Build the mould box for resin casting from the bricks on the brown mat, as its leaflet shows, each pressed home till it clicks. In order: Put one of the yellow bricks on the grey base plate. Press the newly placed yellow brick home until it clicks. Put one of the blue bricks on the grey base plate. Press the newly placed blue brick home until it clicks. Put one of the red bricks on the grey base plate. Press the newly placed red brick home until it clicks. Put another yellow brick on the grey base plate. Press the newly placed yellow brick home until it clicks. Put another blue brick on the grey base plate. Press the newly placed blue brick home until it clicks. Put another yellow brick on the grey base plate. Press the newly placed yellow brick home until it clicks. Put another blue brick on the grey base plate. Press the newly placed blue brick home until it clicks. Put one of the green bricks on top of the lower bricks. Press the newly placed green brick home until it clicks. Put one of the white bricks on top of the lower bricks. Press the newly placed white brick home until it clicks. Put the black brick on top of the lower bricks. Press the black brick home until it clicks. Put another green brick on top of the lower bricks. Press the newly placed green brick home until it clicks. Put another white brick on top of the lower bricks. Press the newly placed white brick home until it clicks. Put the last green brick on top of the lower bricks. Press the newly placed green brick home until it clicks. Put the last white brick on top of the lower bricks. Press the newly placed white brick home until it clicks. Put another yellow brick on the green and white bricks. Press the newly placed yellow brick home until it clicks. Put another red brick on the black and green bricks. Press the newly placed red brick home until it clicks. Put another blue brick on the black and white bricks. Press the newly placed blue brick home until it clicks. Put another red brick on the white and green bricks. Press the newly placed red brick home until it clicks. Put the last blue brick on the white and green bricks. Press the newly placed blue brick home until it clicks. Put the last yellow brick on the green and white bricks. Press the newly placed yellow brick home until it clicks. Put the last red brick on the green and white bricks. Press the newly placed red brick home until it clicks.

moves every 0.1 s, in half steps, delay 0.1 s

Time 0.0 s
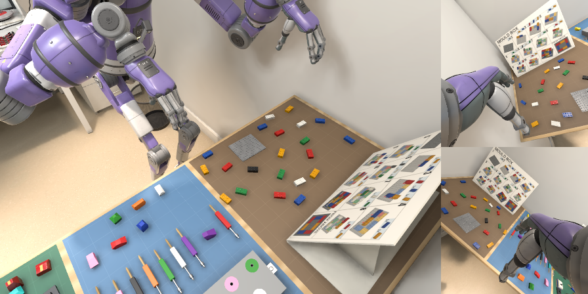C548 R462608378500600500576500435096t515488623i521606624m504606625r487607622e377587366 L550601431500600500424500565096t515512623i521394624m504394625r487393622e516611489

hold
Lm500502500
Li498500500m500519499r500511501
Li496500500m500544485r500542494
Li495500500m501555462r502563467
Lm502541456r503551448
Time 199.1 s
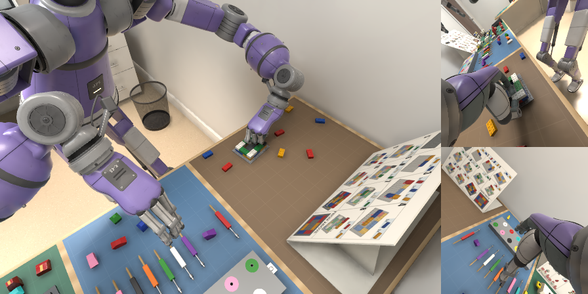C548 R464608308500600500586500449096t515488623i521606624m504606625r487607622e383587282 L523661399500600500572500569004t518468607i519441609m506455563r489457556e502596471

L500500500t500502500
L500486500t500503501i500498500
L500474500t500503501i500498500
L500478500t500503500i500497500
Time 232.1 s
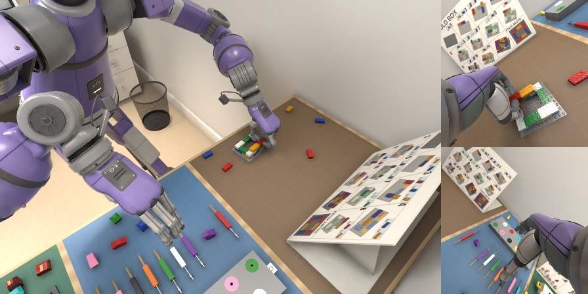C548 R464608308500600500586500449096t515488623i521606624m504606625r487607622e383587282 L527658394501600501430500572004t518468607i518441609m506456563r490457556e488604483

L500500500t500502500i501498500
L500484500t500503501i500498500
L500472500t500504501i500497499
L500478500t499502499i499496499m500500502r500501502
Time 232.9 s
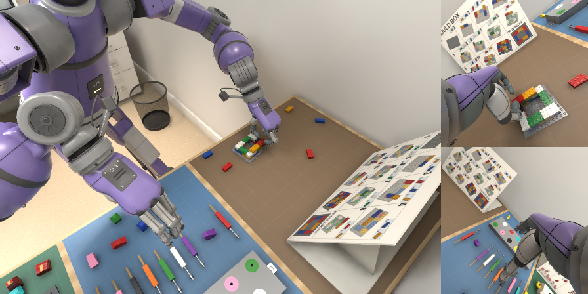C548 R464608308500600500586500449096t515488623i521606624m504606625r487607622e383587282 L527655394501600501430500572010t518471607i518435608m506456568r490459560e489602484

L498502499500540500500t500498499i500502499
L498502499500578502500t500499500i500502500
L502500501500594502500i500501499
L504498501498594500500t500498499i501503499m500500499r500500499
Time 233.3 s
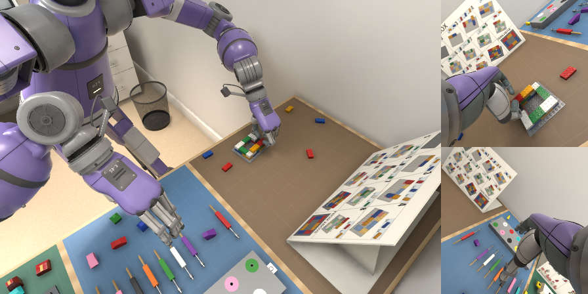C548 R464608308500600500586500449096t515488623i521606624m504606625r487607622e383587282 L526655394500600501460499592006t518468606i518438608m506457574r490460566e493595485

L502498500498594500500t500499500i500501500m500500501r501500500
L500498498499598502500t500499499i500502499m499500500
L499498496499602502500t500501500i500500501m500500501r500500501
L499498496499608502500t500498499i500502499m500500499r500500499
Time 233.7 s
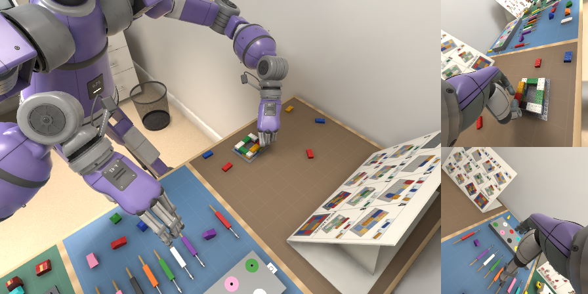C548 R464608308500600500586500449096t515488623i521606624m504606625r487607622e383587282 L526655394500600501526499596004t518467606i518439607m506457574r491460566e499596476

L497498497500592500500t500499501i500500501m500500501r499500500
L498498499500550500500t500499500i500501499m500499500
Lt500500501i500500501m500500501r500500501
L500502502
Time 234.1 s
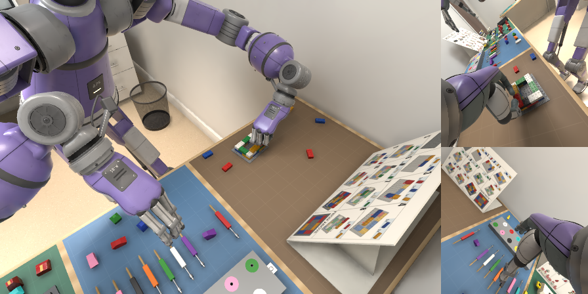C548 R464608308500600500586500449096t515488623i521606624m504606625r487607622e383587282 L526655393500600499570501571003t518466606i518440607m506456574r490460566e503598467

hold
L502504500
L500510500
L498518500e501500498
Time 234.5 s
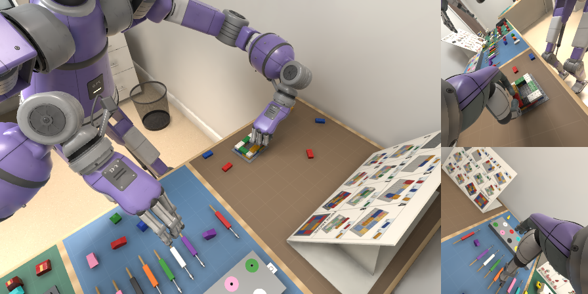C548 R464608308500600500586500449096t515488623i521606624m504606625r487607622e383587282 L526655393500600500570500571003t518466607i518440608m506457574r490460566e503598466

L499530502
L499532502
L499534504502500500500
L497534505
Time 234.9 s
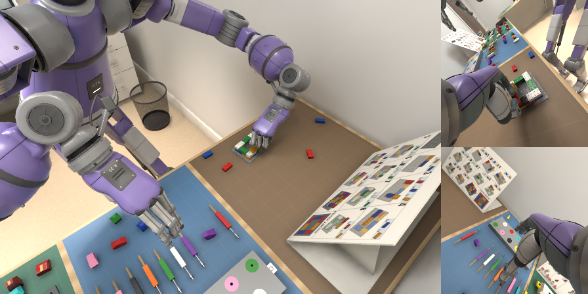C548 R464608308500600500586500449096t515488623i521606624m504606625r487607622e383587282 L526657393500600499570501571001t518465605i519441606m506457574r490460566e503598466

Lt500501502i499498503
Lt500498501i500500502m500500498r500500498
Lt500496500i500502501m500500497r500500497
Lm500500497
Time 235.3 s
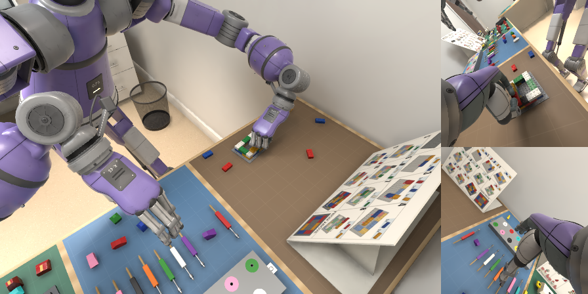C548 R464608308500600500586500449096t515488623i521606624m504606625r487607622e383587282 L526658393500600499570501571000t517463603i519442603m506457573r490460565e503599466

Lm500500497r500500497
L500524508m500500497r500500497
L499518506m500500497
L499510504t501500502m500500497r500500497
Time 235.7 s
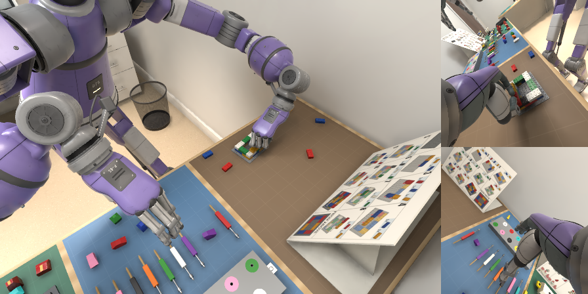C548 R464608308500600500586500449096t515488623i521606624m504606625r487607622e383587282 L526658393500600499570501571000t517462603i519443603m506457569r490460561e503599466

L499504504m500500497
L499500504i499500503m500500497r500499497
Lt500502502i499499503m500499498
Li500498502m500499500r500499500
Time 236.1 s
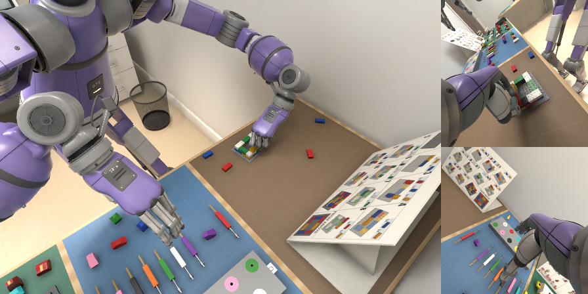C548 R464608308500600500586500449096t515488623i521606624m504606625r487607622e383587282 L525658393500600500570500571000t518462604i519444605m507456565r490459558e503598466

L500504500t499504502i499495503m500499505r500500507
Lm500501505
L500498500t499508502i498491503m500500506r500501506
L500484502t499514502i497484503m500500502
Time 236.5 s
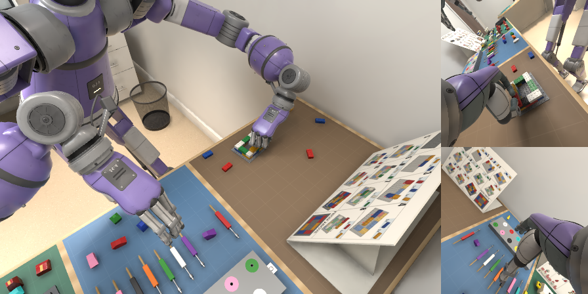C548 R464608308500600500586500449096t515488623i521606624m504606625r487607622e383587282 L525657393500600500570500571000t517464605i519442606m507456570r490459564e503598466

L494472499500492500500i498484502m500500502
L479468497500478500500t500506500i499493500m500500503
L458478496500460500500t500500499i500502499
L441488496500444500500
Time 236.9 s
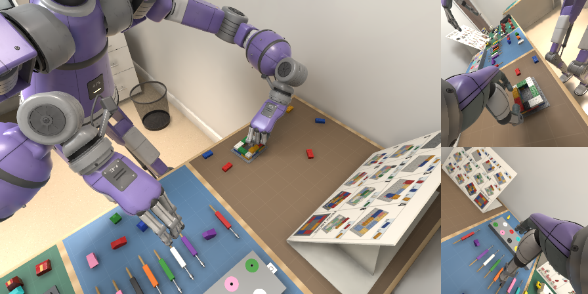C548 R464608308500600500586500449096t515488623i521606624m504606625r487607622e383587282 L521652392500600500559499581020t517477607i516427609m507456574r490460566e502596473

L431496494500434500500
L426500493500428500500t500499500i500502499
L422502492498426500500
L421500490499428502500
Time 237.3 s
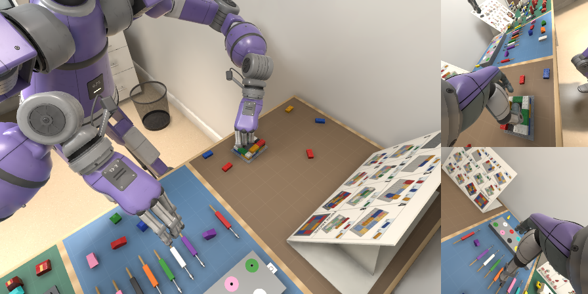C548 R464608308500600500586500449096t515488623i521606624m504606625r487607622e383587282 L506652391501600501513499599017t517476606i517431608m507456575r490460566e495593485

L423500490499430502500
L425502489500428500500
L430510490498430499500
L442524491498438499500
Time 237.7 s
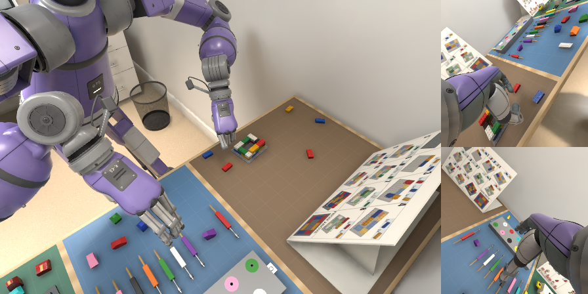C548 R464608308500600500586500449096t515488623i521606624m504606625r487607622e383587282 L492652389500600501470499596017t517475606i517431607m507456575r490460566e489598487

L453540495500450500500
L470550497500466500500e453554483
L483546498500480500500
L494524499
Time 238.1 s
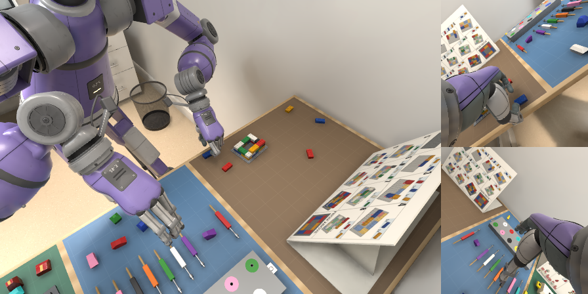C548 R464608308500600500586500449096t515488623i521606624m504606625r487607622e383587282 L484661388500600499441500581017t517475606i517431607m507456575r490460566e476614484

L498508500
hold
hold
L500512500t501496500i501505500
L500522500500502500500
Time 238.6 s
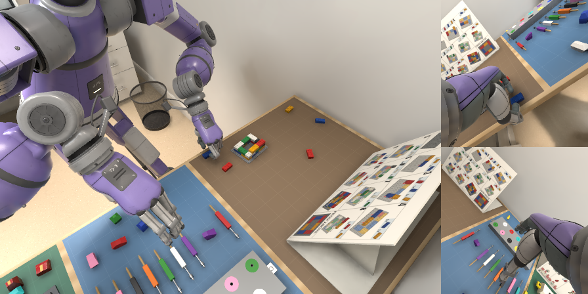C548 R464608308500600500586500449096t515488623i521606624m504606625r487607622e383587282 L483663388500600500440500580015t517475606i517432607m507456575r490460566e475614484

L498518500
Lt500498500i500505500
Lt500498500
Lt500498500i500505500
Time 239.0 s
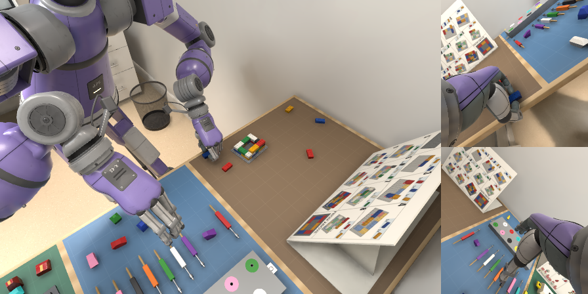C548 R464608308500600500586500449096t515488623i521606624m504606625r487607622e383587282 L483665388500600500441500581008t518471607i518438608m507456575r490460566e475614484

Lt500497500i501505500
Lt500496500i501505500
Lt500500499i500501499
L500498500t500497498i500503498m500500498r500500499
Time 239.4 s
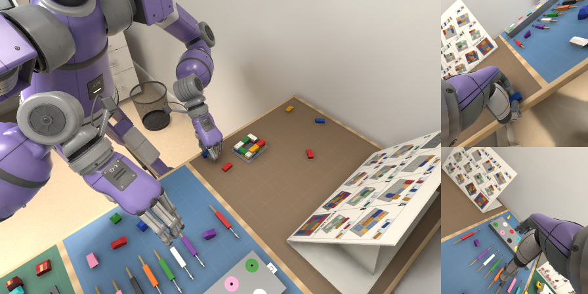C548 R464608308500600500586500449096t515488623i521606624m504606625r487607622e383587282 L483665388500600500441500581005t518469607i518441608m507456575r490460566e475614484

L501486498t501494496i501506496m500500497r500500497
L505470497500502500500t501493497m500500497
L517446502500516500500t501492497i502509496m500500497r500500497
L531432509502534500500t500493497m500500497r500500497
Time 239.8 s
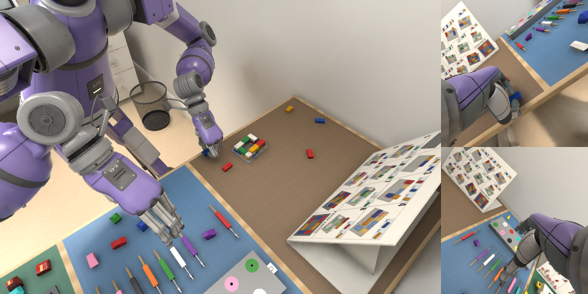C548 R464608308500600500586500449096t515488623i521606624m504606625r487607622e383587282 L484659388500600500444500583004t518468606i518441608m507456571r490460563e478612484

L549450515502552500500m500500497
L560482518500564500500m500500497r500500497
L571496522500572500500
L573500521500572502500m500500497r500499497
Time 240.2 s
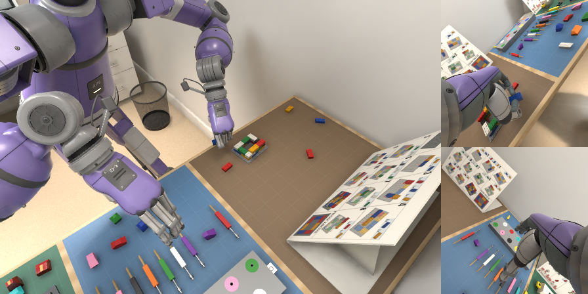C548 R464608308500600500586500449096t515488623i521606624m504606625r487607622e383587282 L494653391500600501478499598004t518468607i519441608m507456568r490460559e488599488

L575500521499570502500
L573500519498570500500m500500497r500499498
L571500520498572500500
L566500519500574500500
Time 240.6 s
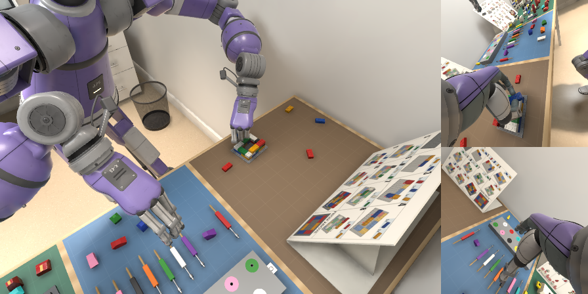C548 R464608308500600500586500449096t515488623i521606624m504606625r487607622e383587282 L511653396501600501533499594004t518468607i519441608m507456564r490459557e497589485

L560504516498568500500m500499498r500498499
L548508513500556500500
L533512508500538500500
L522514505502524500500
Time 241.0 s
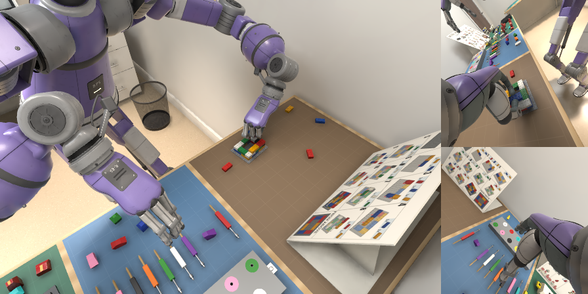C548 R464608308500600500586500449096t515488623i521606624m504606625r487607622e383587282 L521654399500600499567500574004t518468607i519441608m507455562r490457556e502594475

L509510504502512500500
hold
L500502500
hold
hold
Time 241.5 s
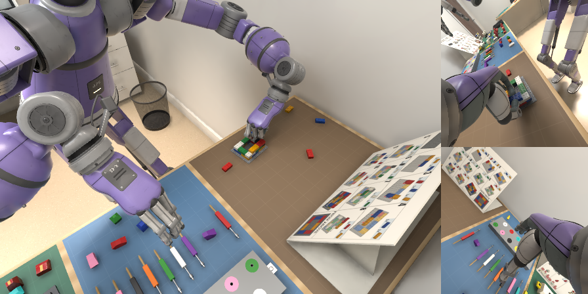C548 R464608308500600500586500449096t515488623i521606624m504606625r487607622e383587282 L523655399500600500571500570004t518468607i519441608m507455562r490457556e502594473

L499506496503496505500
L498512492508494508500
L500514492
L503510495502498501500
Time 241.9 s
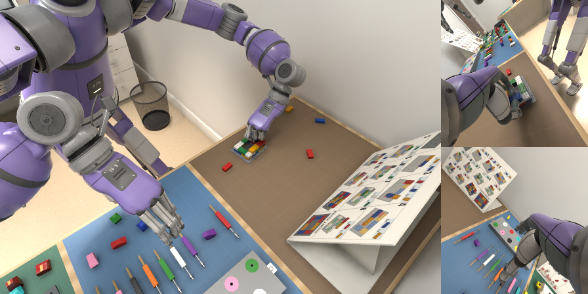C548 R464608308500600500586500449096t515488623i521606624m504606625r487607622e383587282 L522657399497600503570500572004t518468607i519441608m507455562r490457556e503595471

L501508498
L500508500
L500508500
L500506500
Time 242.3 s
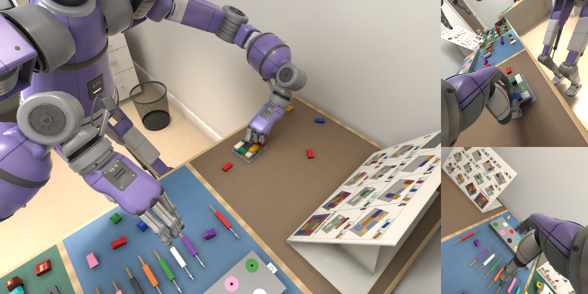C548 R464608308500600500586500449096t515488623i521606624m504606625r487607622e383587282 L523659398496600504569500572004t518468607i519441608m507455562r490457556e503596470

L500500500
L500492500
hold
hold
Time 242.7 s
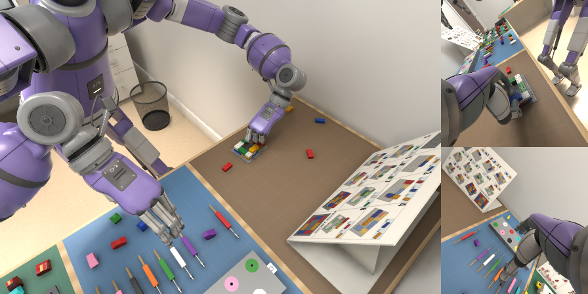C548 R464608308500600500586500449096t515488623i521606624m504606625r487607622e383587282 L523658398496600504569500572004t518468607i519441608m507455562r490457556e503596470

hold
L500502500500500498500
L502504500498500499500
L500506500
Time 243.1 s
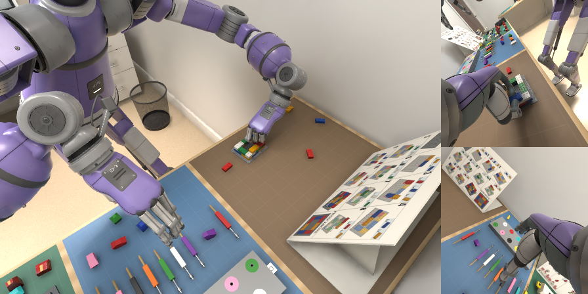C548 R464608308500600500586500449096t515488623i521606624m504606625r487607622e383587282 L523658398497600504569500572004t518468607i519441608m507455562r490457556e503596470

L500506500
hold
hold
L502498500500498498500
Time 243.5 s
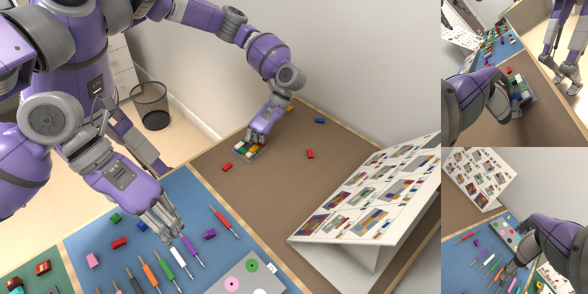C548 R464608308500600500586500449096t515488623i521606624m504606625r487607622e383587282 L523659398497600503569500572004t518468607i519441608m507455562r490457556e503597470

L501496498
L501500498500498500500
L500504498
L500506500
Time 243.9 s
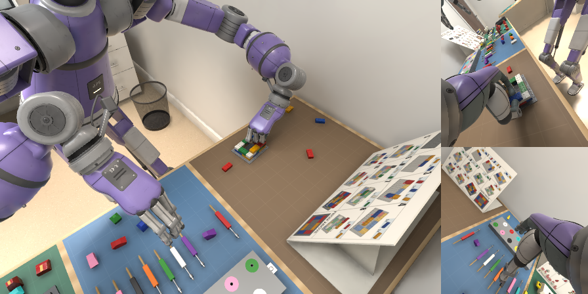C548 R464608308500600500586500449096t515488623i521606624m504606625r487607622e383587282 L523659398497600503568500573004t518468607i519441608m507455562r490457556e503597470

L500506500
L500500500
L500494500
L500492500
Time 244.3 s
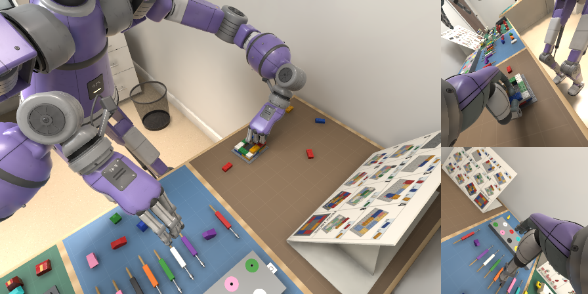C548 R464608308500600500586500449096t515488623i521606624m504606625r487607622e383587282 L523659398497600502568500573004t518468607i519441608m507455562r490457556e503597470

hold
hold
hold
L500504500t501495497i501507496
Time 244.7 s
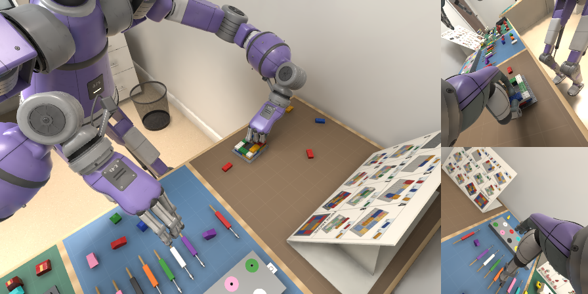C548 R464608308500600500586500449096t515488623i521606624m504606625r487607622e383587282 L523658398497600503568500573004t518468607i519441608m507455562r490457556e503596470

L500508500t500498499i500502499
Lt500501500i500499500
L500498500t500502500
L500484500t500503500i500498500
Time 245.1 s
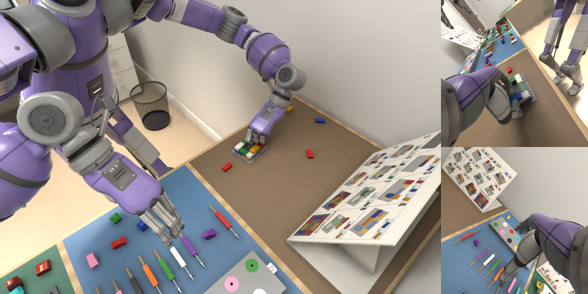C548 R464608308500600500586500449096t515488623i521606624m504606625r487607622e383587282 L523658398497600503568500573006t518469607i519440609m507455562r490457556e503597470

L500474500t500503500i500498500
L500478500i499495500m500501502r500501502
Lt499500500i499497500m500501507r500502506
Li499498499m500502507r500503507
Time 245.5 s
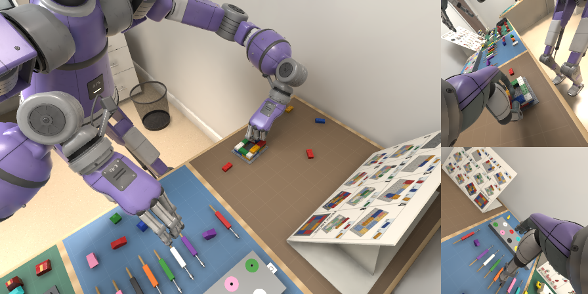C548 R464608308500600500586500449096t515488623i521606624m504606625r487607622e383587282 L523655398497600503568500573010t518471607i518436609m507456565r490458558e503595471

Lm500501507r500502506
L500500500500492500500t500497499i500504499m499500506r500501505
L500502502500456498500t500498499i500502500e485484541
L501502506499418496500t500496498i500503499m500499501r500499500
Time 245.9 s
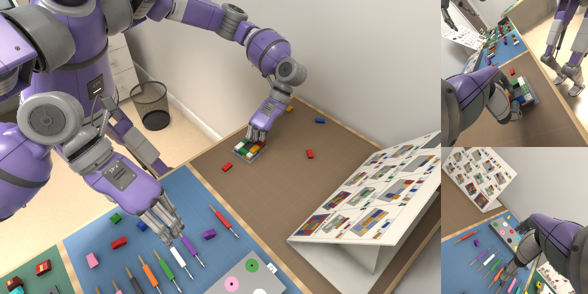C548 R464608308500600500586500449096t515488623i521606624m504606625r487607622e383587282 L523655397498600502559499581007t518469606i518438608m506457573r490460565e502594474

L500500508500402498500t500497500i500502500m500500501r500500501
L499500506500402498500t500499500
L499500502500408498500t500499501m500500501
L496500501500410498500t500500499i500502500e466502537
